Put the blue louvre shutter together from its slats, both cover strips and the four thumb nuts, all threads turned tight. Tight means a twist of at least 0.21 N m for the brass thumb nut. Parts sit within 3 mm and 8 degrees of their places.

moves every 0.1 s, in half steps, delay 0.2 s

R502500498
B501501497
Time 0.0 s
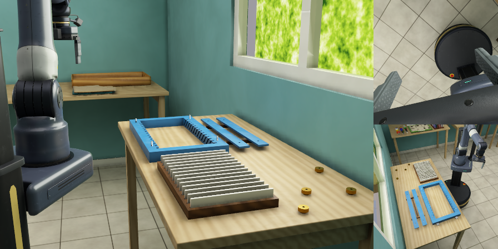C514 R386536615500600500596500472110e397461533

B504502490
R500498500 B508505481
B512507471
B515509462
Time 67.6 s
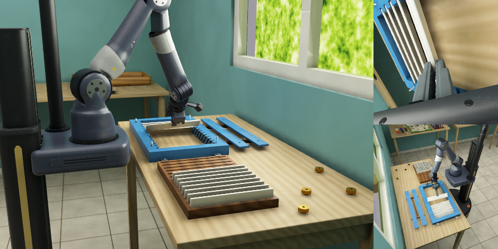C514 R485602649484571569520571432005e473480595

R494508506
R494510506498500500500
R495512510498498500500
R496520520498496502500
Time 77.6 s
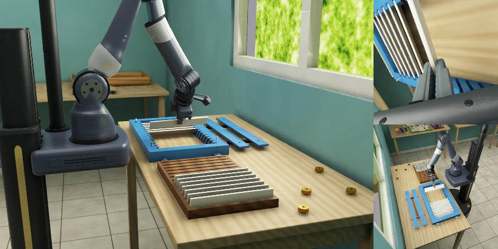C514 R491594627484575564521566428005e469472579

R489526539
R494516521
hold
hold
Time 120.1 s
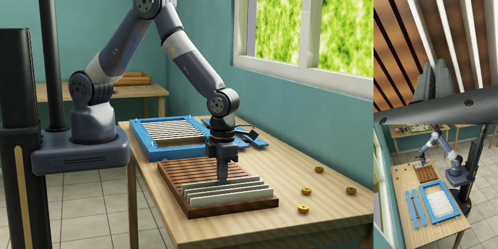C514 R525610505500600500528501404005e478486532

R490432533
R483440562506500502500
R475452586514500503500
R472466602520500504500
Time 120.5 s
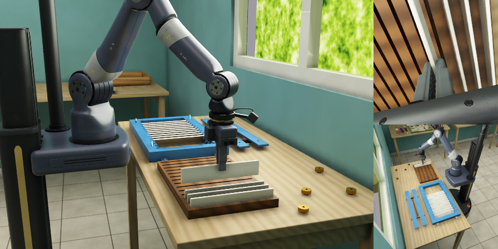C514 R524599507500600500528500404005e472479537

R470478607525500506500
R468486611527500506500
R468492611527502506500
R469498613527502506500
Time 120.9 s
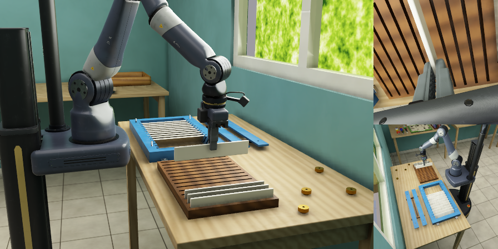C514 R518590529497599513528514405005e466472546

R470500611529500506500
R470504611529500506500
R470506611527502506500
R470510611527502506500
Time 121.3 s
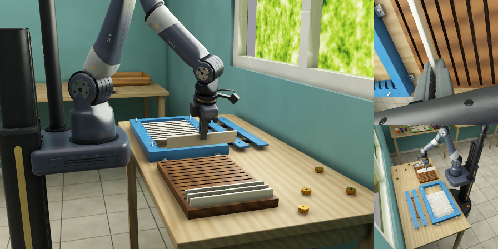C514 R512589550493595529526530408005e463469551

R470512609529500506500
R470514609529500506500
R470518609527502508500
R472522608527502508500
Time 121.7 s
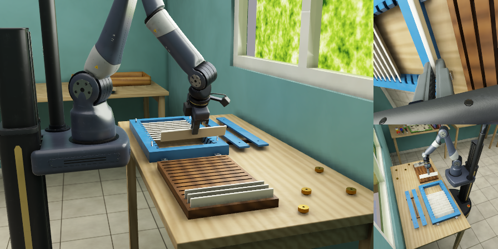C514 R505591576489586549524551417005e466470556

R474526602527500506500
R475528592520500502500
R480530576514502501500
R484530557
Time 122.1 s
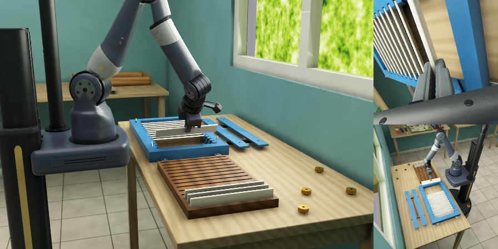C514 R499595599484575565520567428005e473474563

R489528541502500502500
R494516521
hold
hold
